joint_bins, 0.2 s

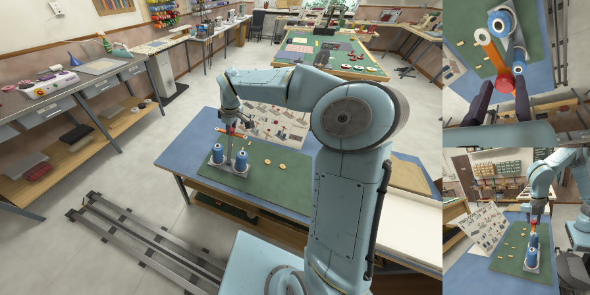R joints -19 30 37 85 -43 85 -47, 442 365 275, 0 0 -100, -99 14 0, 38. Torso joints 490. Base. Head 23 48. Camera 13 216 676, 62 26 -74, 39 -92 0

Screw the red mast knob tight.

140 129 143 132 121 128 53 134 128 128 128 128 128 128
